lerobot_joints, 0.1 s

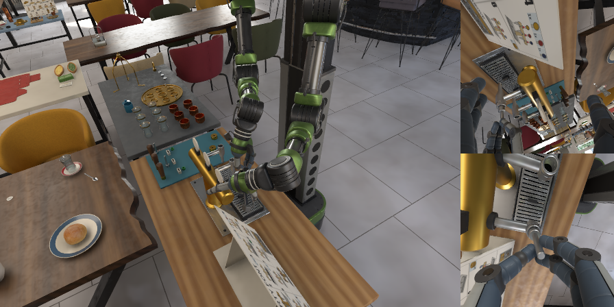R joints -55 30 75 -22 -81 -139, 446 246 251, -13 -4 -99, -97 -22 14, 0, tips 0 -8 146, 12 11 147, -12 4 145. L joints 34 22 84 65 -91 133, 583 360 293, 7 -54 -84, 83 -44 35, 126, tips 0 75 146, 12 -74 147, -12 -74 147. Torso joints 755. Base. Camera 893 893 1003, -39 -65 -66, -82 57 -8
{"right_j1.pos": -54.8, "right_j2.pos": 30.1, "right_j3.pos": 74.7, "right_j4.pos": -21.6, "right_j5.pos": -80.7, "right_j6.pos": -139.1, "right_grip.pos": 0, "right_thumb_x.pos": 0.0, "right_thumb_y.pos": -8.0, "right_thumb_z.pos": 146.2, "right_index_x.pos": 11.5, "right_index_y.pos": 10.7, "right_index_z.pos": 147.3, "right_middle_x.pos": -11.5, "right_middle_y.pos": 3.7, "right_middle_z.pos": 145.0, "left_j1.pos": 34.0, "left_j2.pos": 21.8, "left_j3.pos": 83.8, "left_j4.pos": 64.5, "left_j5.pos": -91.0, "left_j6.pos": 133.4, "left_grip.pos": 100, "left_thumb_x.pos": 0.0, "left_thumb_y.pos": 75.1, "left_thumb_z.pos": 145.6, "left_index_x.pos": 11.5, "left_index_y.pos": -73.8, "left_index_z.pos": 146.6, "left_middle_x.pos": -11.5, "left_middle_y.pos": -73.7, "left_middle_z.pos": 146.8, "t1.pos": 755.1, "forward.pos": 0.0, "left.pos": 0.0, "turn_left.pos": 0.0}

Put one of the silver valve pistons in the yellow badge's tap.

{"right_j1.pos": -54.8, "right_j2.pos": 30.1, "right_j3.pos": 73.5, "right_j4.pos": -21.7, "right_j5.pos": -79.5, "right_j6.pos": -138.6, "right_grip.pos": 0, "right_thumb_x.pos": 0.0, "right_thumb_y.pos": -3.4, "right_thumb_z.pos": 144.5, "right_index_x.pos": 11.5, "right_index_y.pos": 3.2, "right_index_z.pos": 144.4, "right_middle_x.pos": -11.5, "right_middle_y.pos": 2.9, "right_middle_z.pos": 144.7, "left_j1.pos": 34.0, "left_j2.pos": 21.8, "left_j3.pos": 83.6, "left_j4.pos": 64.6, "left_j5.pos": -91.0, "left_j6.pos": 133.3, "left_grip.pos": 100, "left_thumb_x.pos": 0.0, "left_thumb_y.pos": 75.3, "left_thumb_z.pos": 145.1, "left_index_x.pos": 11.5, "left_index_y.pos": -73.8, "left_index_z.pos": 146.5, "left_middle_x.pos": -11.5, "left_middle_y.pos": -74.5, "left_middle_z.pos": 146.8, "t1.pos": 755.2, "forward.pos": -0.1, "left.pos": 0.0, "turn_left.pos": 0.0}
